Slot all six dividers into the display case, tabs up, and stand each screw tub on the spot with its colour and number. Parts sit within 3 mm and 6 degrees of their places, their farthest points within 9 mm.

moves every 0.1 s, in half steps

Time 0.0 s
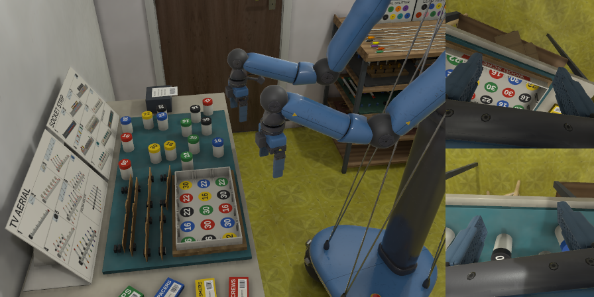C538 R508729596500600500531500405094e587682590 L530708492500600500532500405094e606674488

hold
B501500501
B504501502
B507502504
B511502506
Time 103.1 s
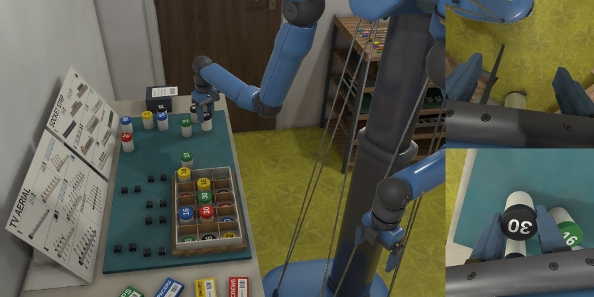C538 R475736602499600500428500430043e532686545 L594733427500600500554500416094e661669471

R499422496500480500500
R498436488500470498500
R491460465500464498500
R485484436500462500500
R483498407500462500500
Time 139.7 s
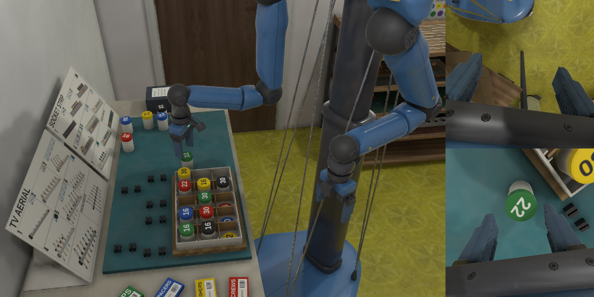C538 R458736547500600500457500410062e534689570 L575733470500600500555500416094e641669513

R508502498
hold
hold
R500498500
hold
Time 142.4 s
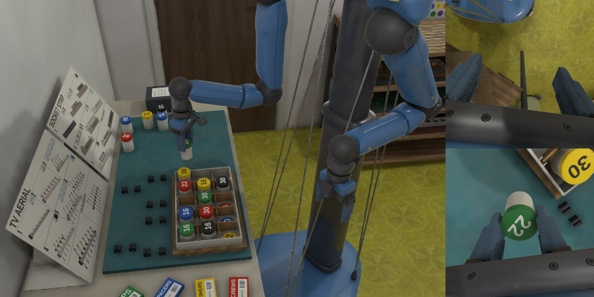C538 R460728546499600500454499411043e534689570 L575733470500600500555500416094e641669513

R524470485500512498500
R543490471500512498500
R569500456500512500500
R590500443500512500500
R598500439500512500500
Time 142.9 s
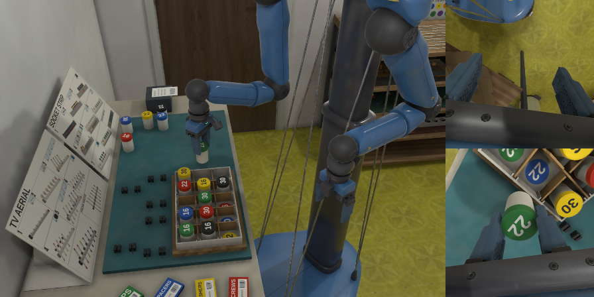C538 R477726535499600501444500417043e541689576 L575733470500600500555500416094e641669513

R592500443500510500500
R569504457498508498500
R542508473498506498500
R520514486
R507516494
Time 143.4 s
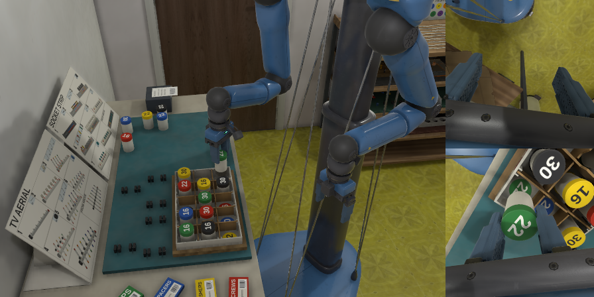C538 R491728526500600500440500420043e543687584 L575733470500600500555500416094e641669513

R502510498
hold
R500500500
hold
hold
R500512500
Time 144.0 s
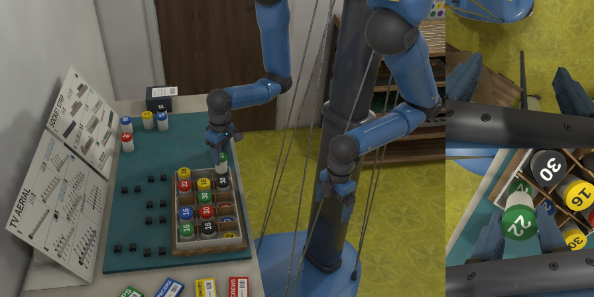C538 R491729526500600500440500420043e544687584 L575733470500600500555500416094e641669513

R500526498
R500542498
R500552500500502500500
R500546500
R500532500500500500510
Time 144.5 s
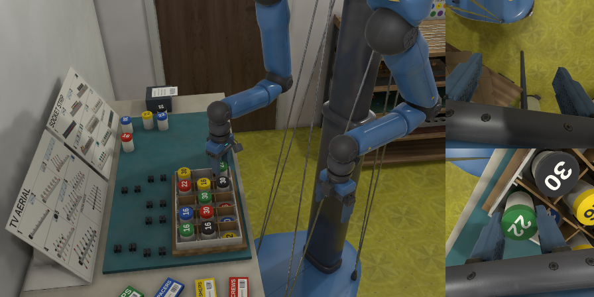C538 R491741526500600500439500421043e544687585 L575733470500600500555500416094e641669513

R500516502500500500509
R500506500
hold
hold
hold
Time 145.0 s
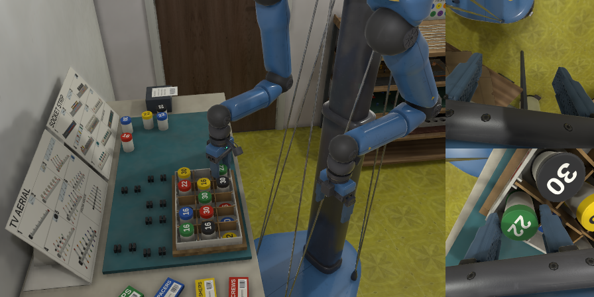C538 R491743526500600500439500421052e544687585 L575733470500600500555500416094e641669513

hold
hold
R500488502
R500474502
R498468500
R493468504500502500500
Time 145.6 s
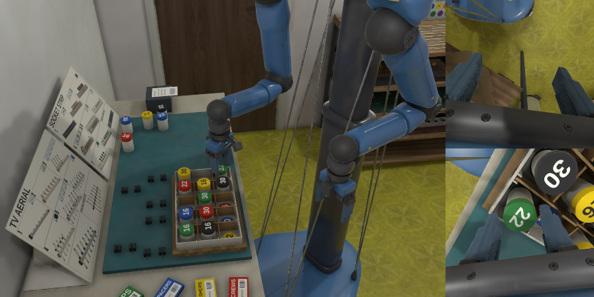C538 R490737526500600500439500421052e544687585 L575733470500600500555500416094e641669513

R473480516500510500500
R449494529500520500511
R423500542500530500500
R401500555500536500500
R390500561500540500500
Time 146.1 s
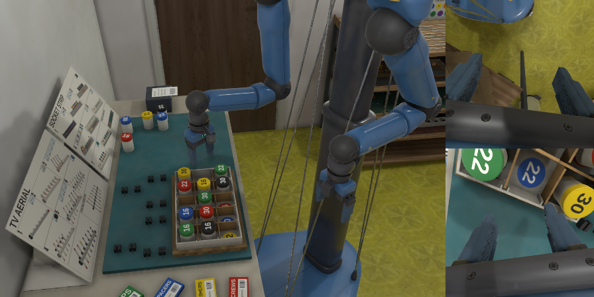C538 R471736537500600499421500439063e542688576 L575733470500600500555500416094e641669513

R388500561502542502500
R388500563502542502500
R388498563500542502500
R386498564500542502500
R386500562502542500500
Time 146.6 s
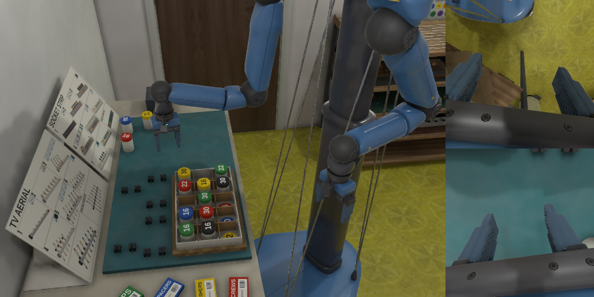C538 R440736555500600499403500475063e521689567 L575733470500600500555500416094e641669513

R388500561502542500500
R386498562502542502500
R386498562500542502500
R390498561500540502500
R401498555500536502500
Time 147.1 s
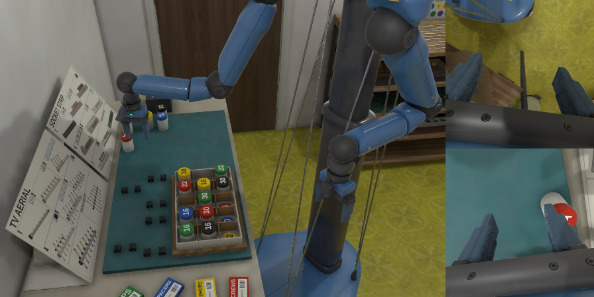C538 R409736572501600500401501514063e492681569 L575733470500600500555500416094e641669513

R415498546500532502500
R445498530500520502500
R472498514502510502500
R488500502
hold
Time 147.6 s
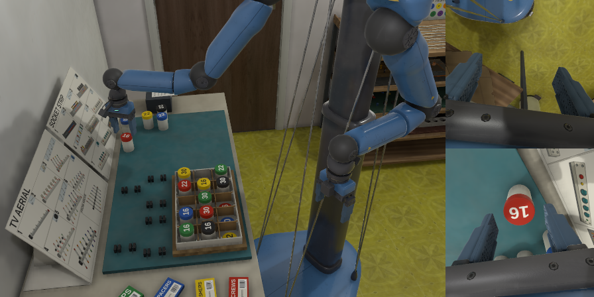C538 R398736578500600500404500527063e478673572 L575733470500600500555500416094e641669513

hold
hold
R500508500
R500518498
R500526498
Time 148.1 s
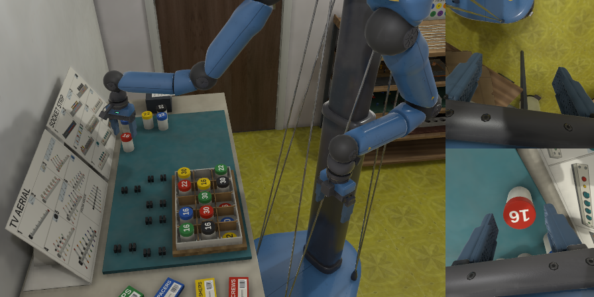C538 R398738577500600500404500527063e478673572 L575733470500600500555500416094e641669513

R502528500
R502524500
R500516500498502500469
R500508500
R498504500500500500500
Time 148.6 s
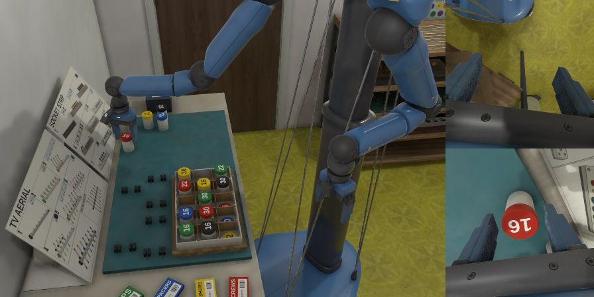C538 R398744577500600500404500528059e478673572 L575733470500600500555500416094e641669513

R500502500
hold
hold
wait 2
R500490500
R500474500500498500500
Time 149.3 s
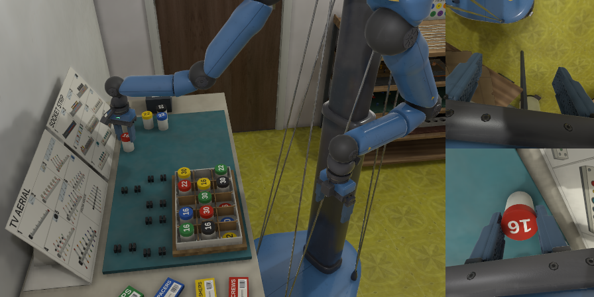C538 R398743577500600500404500528043e478673572 L575733470500600500555500416094e641669513

R500444500500492500500
R502418500500484500500
R507418494500470500500
R518432486500458500500
R540458465500452500500
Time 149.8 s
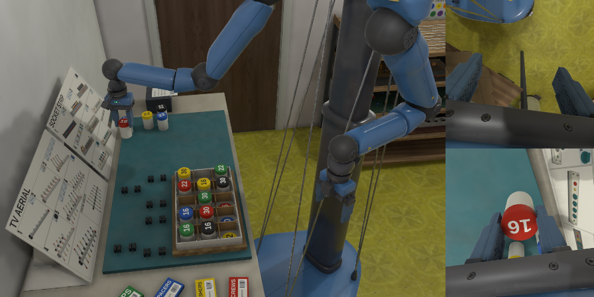C538 R400724576499600500400499506043e480675571 L575733470500600500555500416094e641669513

R562484445500452498500
R579498429500452498500
R592500420500450500500
R597500417500450500500
R597500415500450498500
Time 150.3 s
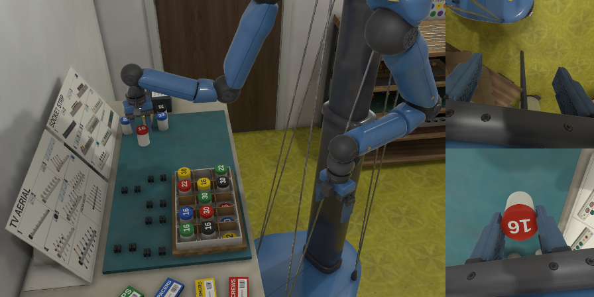C538 R422722556499600500409499459043e500684565 L575733470500600500555500416094e641669513

R595502415500450498500
R594502418500450500500
R596500417500452498500
R595500415500452498500
R595502415498450500500
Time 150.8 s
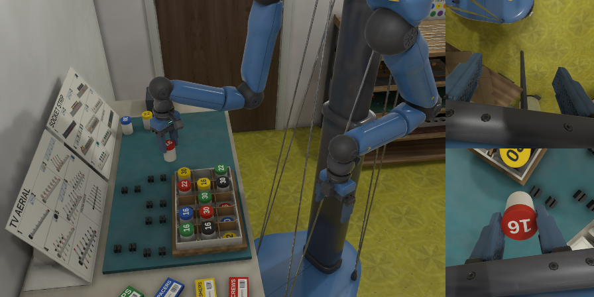C538 R449722533499600501438500421043e519689564 L575733470500600500555500416094e641669513

R595502415498450500500
R595500415498450498500
R595500415498450498500
R595500415500452498500
R593502416500452498500
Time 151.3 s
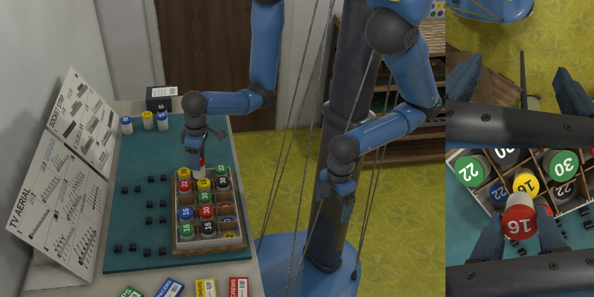C538 R476722510499600500482500402043e527689566 L575733470500600500555500416094e641669513

R588502419500454498500
R579502427500458498500
R557514450500470498500
R533526471500484498500
R514528487
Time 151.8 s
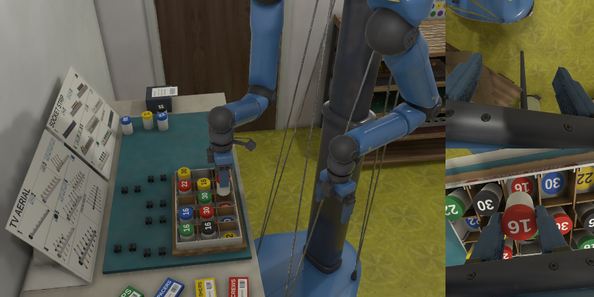C538 R494726494500600501515501401043e527689563 L575733470500600500555500416094e641669513

R503522495498498500500
R500512500
hold
hold
hold
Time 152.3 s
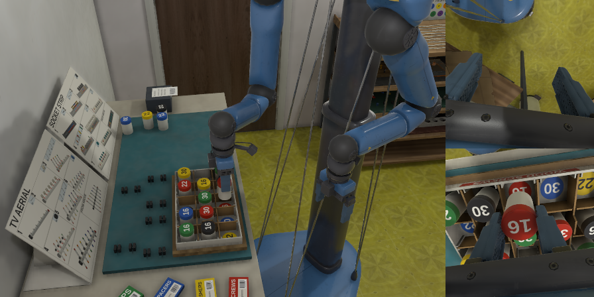C538 R494729494500600500516500401043e528689564 L575733470500600500555500416094e641669513

hold
R500498498
hold
hold
hold
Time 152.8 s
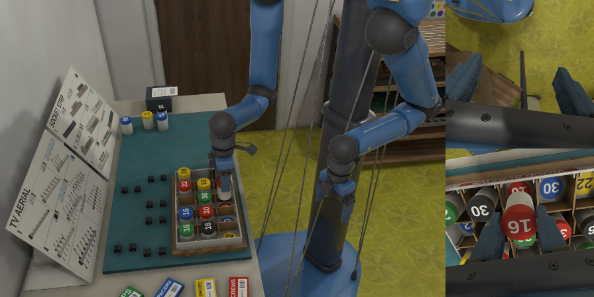C538 R494729494500600500516500401043e527689564 L575733470500600500555500416094e641669513

R500512500
R500528500500502500500
R500544500
R500554500
R500548500
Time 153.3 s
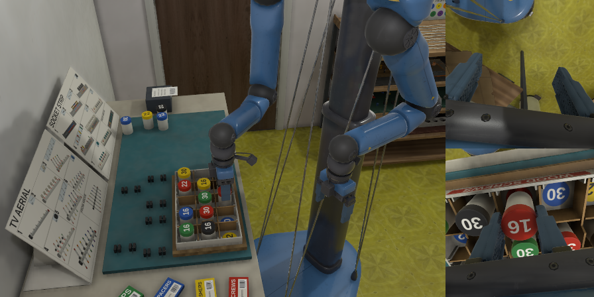C538 R494739494500600500515500401043e528689565 L575733470500600500555500416094e641669513

R500532500500500500510
R500518500500500500508
hold
R500502500
hold
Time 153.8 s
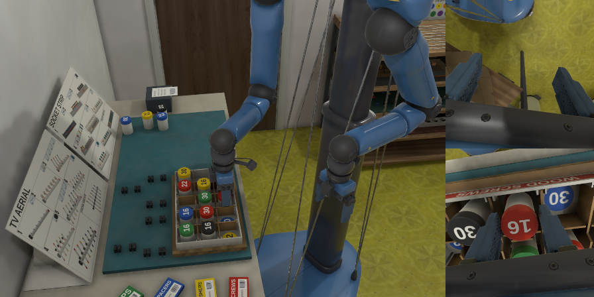C538 R494743493500600500515500401051e528689566 L575733470500600500555500416094e641669513

hold
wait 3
R500488502
R500476502
R500468500
R497466505500502500500
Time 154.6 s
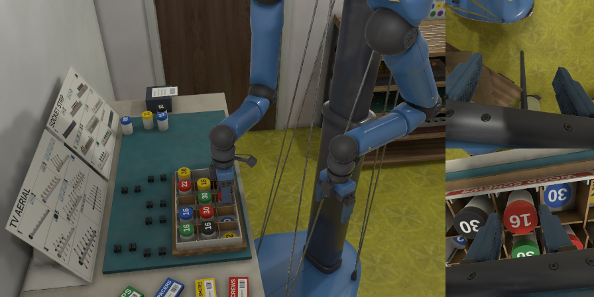C538 R494739494500600500515500401051e528689566 L575733470500600500555500416094e641669513

R489478518500506500500
R479494539500510500511
R464500566500518500500
R452500587500524500500
R447500601500528500500
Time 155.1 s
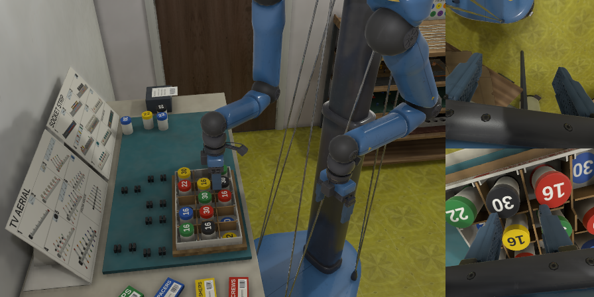C538 R486736508500600499501499400054e532689572 L575733470500600500555500416094e641669513

R443500603502528500500
R443500603502528502500
R444500605502530502500
R442500606502530502500
R442500606502528502500
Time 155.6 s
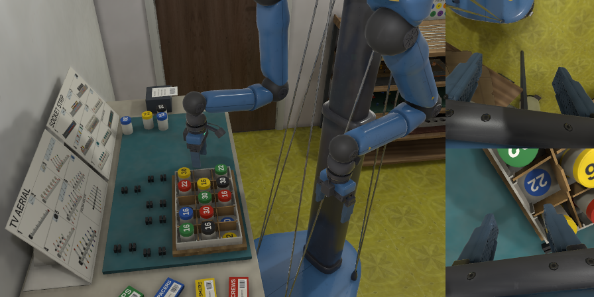C538 R471736537501600499473500404062e540689574 L575733470500600500555500416094e641669513

R442500606500528502500
R442500606502530502500
R442500606502530500500
R442500606502528500500
R442500608502528502500
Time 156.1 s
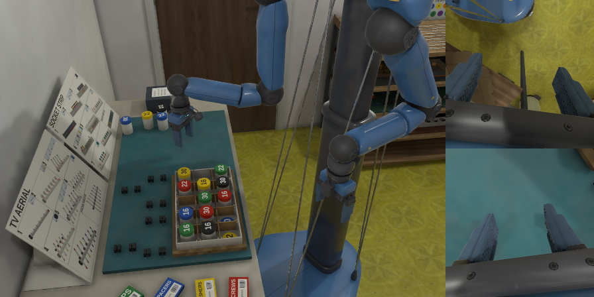C538 R455736566501600499448499415062e533689569 L575733470500600500555500416094e641669513

R440500606502530502500
R440500606502530500500
R442498608502530500500
R442498606502528502500
R441498604502528502500
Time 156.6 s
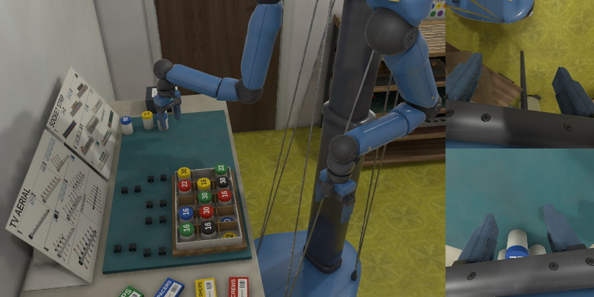C538 R439736595500600499426500432062e515688573 L575733470500600500555500416094e641669513

R447498592502526500500
R458498576502520500500
R473498548502512502500
R486498523500506502500
R496500509
